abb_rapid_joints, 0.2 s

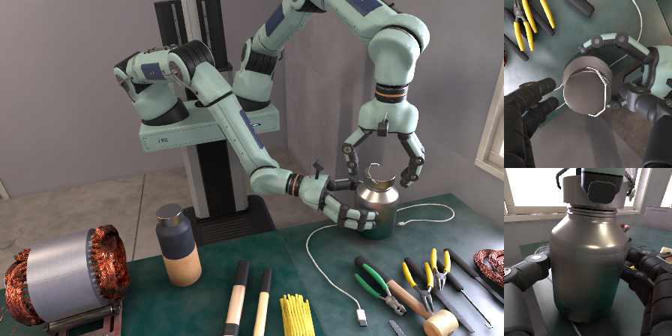R joints -31 84 -7 79 136 64 -104, 717 329 75, 59 80 -12, 81 -59 0, 90, tips 0 -57 177, 15 55 178, -15 54 178. L joints -2 51 -14 59 -35 85 26, 725 336 171, -5 1 -100, -57 -82 2, 89, tips 0 57 176, 15 -55 178, -15 -56 178. Torso joints 479. Camera 1306 -52 576, -86 14 -49, 21 97 -9
T_ROB_R: MoveAbsJ [-30.7,83.7,-7.5,79.1,135.7,63.7,-104.0], vmax, fine, tool0;
T_ROB_R: g_MoveTo 89.5;
T_ROB_R: Set_thumb [0.0,-57.5,176.6];
T_ROB_R: Set_index [15.2,55.3,178.0];
T_ROB_R: Set_middle [-15.2,53.8,177.9];
T_ROB_L: MoveAbsJ [-1.6,50.6,-14.2,58.5,-34.9,85.5,26.3], vmax, fine, tool0;
T_ROB_L: g_MoveTo 89.5;
T_ROB_L: Set_thumb [0.0,56.7,176.3];
T_ROB_L: Set_index [15.2,-54.8,177.9];
T_ROB_L: Set_middle [-15.2,-55.6,177.9];
Set_torso [479.1];

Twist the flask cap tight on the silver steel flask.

T_ROB_R: MoveAbsJ [-30.8,83.7,-7.6,79.2,135.6,63.7,-104.2], vmax, fine, tool0;
T_ROB_R: g_MoveTo 74.5;
T_ROB_R: Set_thumb [0.0,-24.7,171.8];
T_ROB_R: Set_index [15.2,27.7,175.0];
T_ROB_R: Set_middle [-15.2,26.1,174.0];
T_ROB_L: MoveAbsJ [-1.5,50.7,-14.2,58.6,-34.9,85.3,26.2], vmax, fine, tool0;
T_ROB_L: g_MoveTo 80.4;
T_ROB_L: Set_thumb [0.0,51.7,176.3];
T_ROB_L: Set_index [15.2,-49.8,177.9];
T_ROB_L: Set_middle [-15.2,-50.6,177.9];
